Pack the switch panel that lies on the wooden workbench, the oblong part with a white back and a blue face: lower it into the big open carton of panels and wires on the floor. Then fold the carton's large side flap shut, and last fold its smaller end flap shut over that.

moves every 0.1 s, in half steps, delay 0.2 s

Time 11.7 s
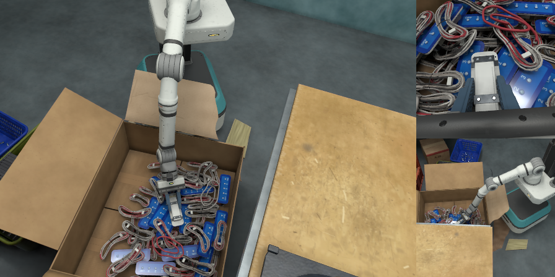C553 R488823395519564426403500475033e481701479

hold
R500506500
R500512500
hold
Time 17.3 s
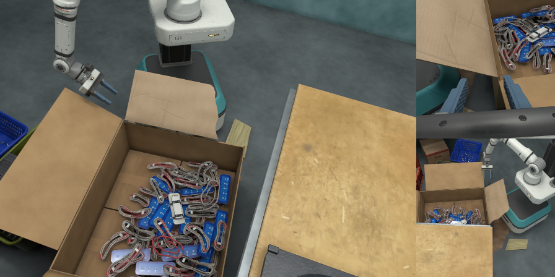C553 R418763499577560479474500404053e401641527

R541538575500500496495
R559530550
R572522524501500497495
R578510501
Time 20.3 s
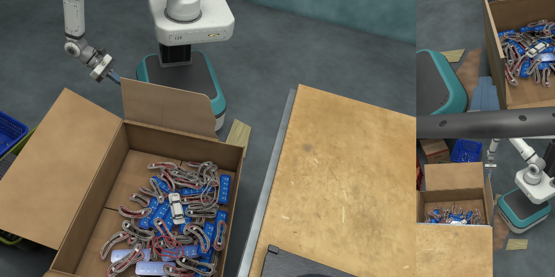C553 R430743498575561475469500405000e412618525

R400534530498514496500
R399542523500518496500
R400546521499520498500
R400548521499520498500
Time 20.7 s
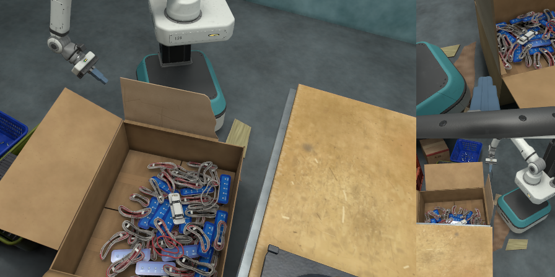C553 R406749506574558466459500409000e400631539

R399548519499520498500
R401548511499520498500
R407544496499520498500
R424534466499514498500
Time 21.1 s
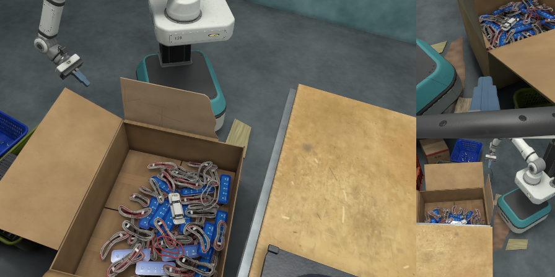C553 R387758510570557457448500415000e394643546

R447524436499508498500
R469512414498504501500
R486500412
R500476420
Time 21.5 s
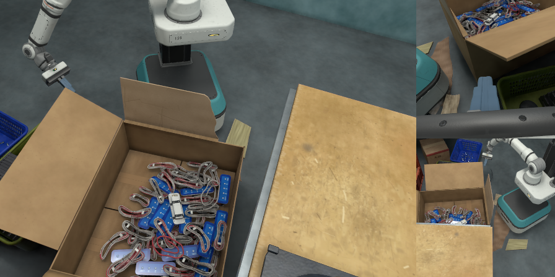C553 R372765500567555451440500420000e392663545

R512456434500498500500
R528432446500496500500
R540420453500494500500
R553416451500492500500
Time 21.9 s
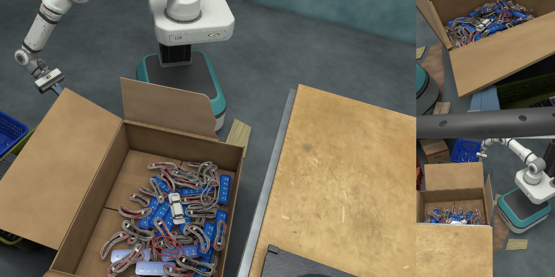C553 R374757485567556451441500419000e395657536

R561420449500492500500
R570428444501492502500
R575438441501492502500
R581450440502492504500
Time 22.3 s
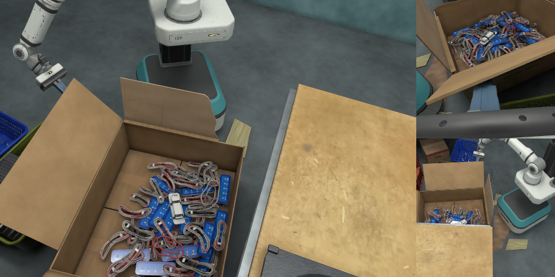C553 R386740474569557455446500416000e402638528

R586460440502492504500
R589470438502492504500
R592482438505492504500
R595492441503492505500
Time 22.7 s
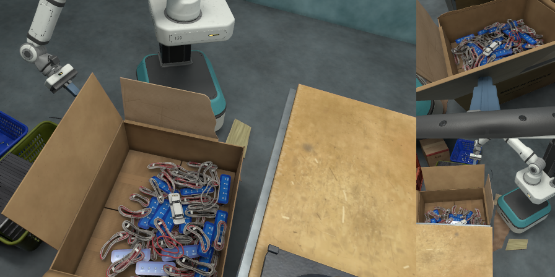C553 R404731461570559461451500413000e412625518

R596502443503492505500
R597514447503494505500
R597524452503496505500
R599536460503498505500
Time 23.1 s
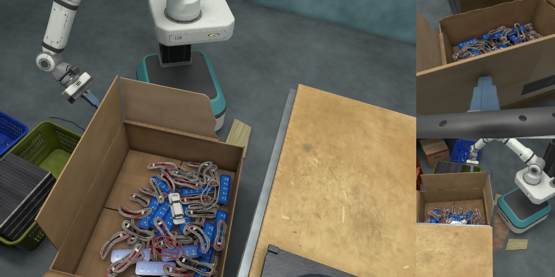C553 R424731449570563467457500410000e424620508

R596546468503498505500
R593558474
R588566477499500503500
R581576481
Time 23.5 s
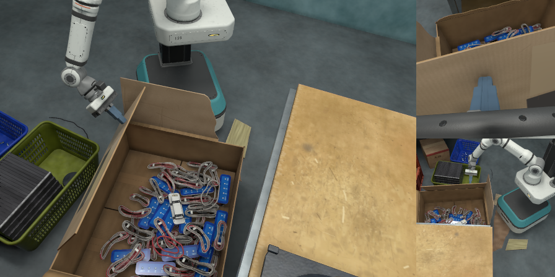C553 R444740442568566469458500409000e434621498

R574582485
R563588486
R553588489
R538576491
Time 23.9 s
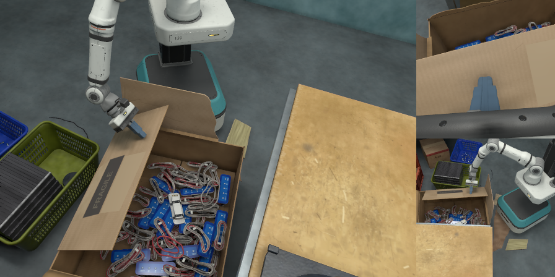C553 R460757438568567469458500409000e440633489

R527564495
R516554496
R512552498
R508548498
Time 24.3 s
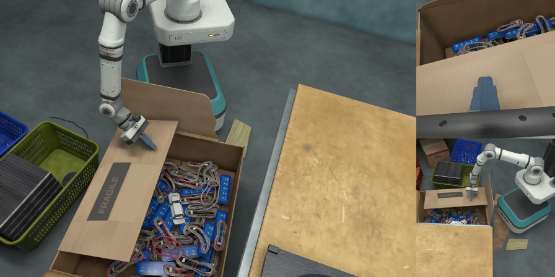C553 R467772437568567469458500409000e443645484

R506544499
R504532500
R502520499
R499512498
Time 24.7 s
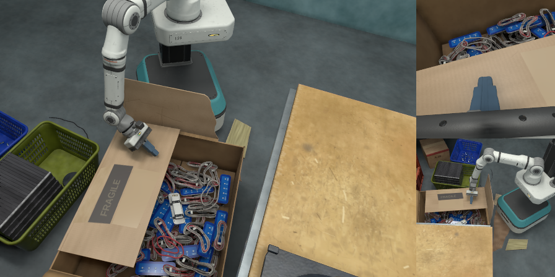C553 R468781436568567469458500409000e443654482

R500510500
hold
hold
R484486509
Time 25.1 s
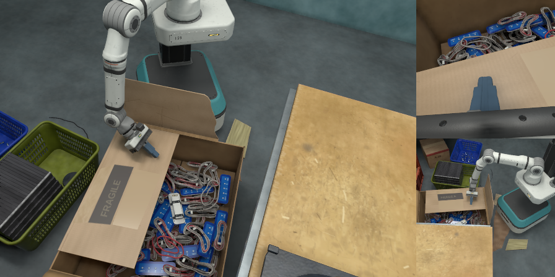C553 R468782436568566468458499409000e443655482

R467462518
R446440527
R431436536500496500500
R418444542501494497500
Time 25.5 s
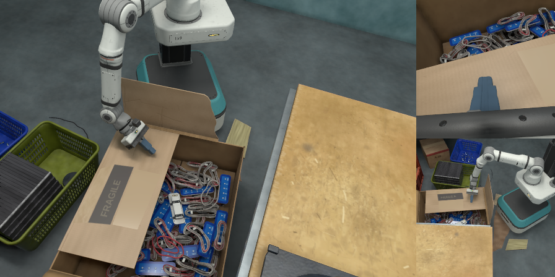C553 R462775440568567468458499409000e439648486

R413454545501492497500
R410462549501492497500
R408462548499492498500
R410462547499492498500
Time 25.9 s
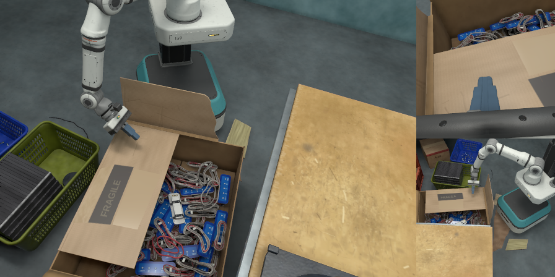C553 R444764449570565471462500407000e427641495

R410462547499492498500
R411462551500492496500
R417464557500492496500
R434466570499494498500
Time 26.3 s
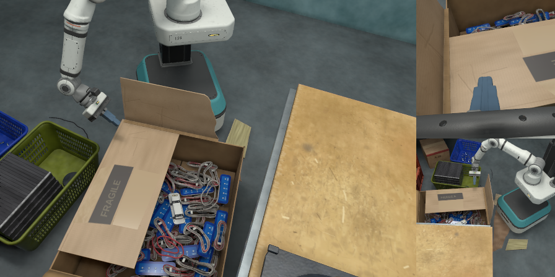C553 R424756460573564475467500405000e417638506

R454468587499494498500
R481472599501494497500
R505478605
R519482606499496498500
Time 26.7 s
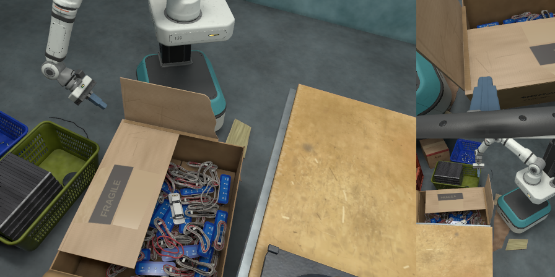C553 R414749478575562478471500404000e410632517

R528484601499496498500
R547488577
R566492546502500499500
R574496514
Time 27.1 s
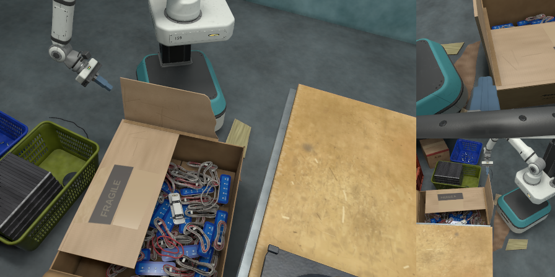C553 R420746498576562478473499404000e408623527

R572496490500502500500
R561494469
R543490454500502500500
R516488441
